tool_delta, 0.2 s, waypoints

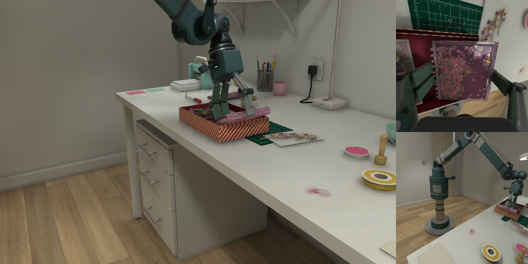R 116 323 1066, 18 92 -34, 44 -38 -81, 151. Camera 379, -1 33 95, 100 2 0

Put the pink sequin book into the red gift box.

R501496501500500500488
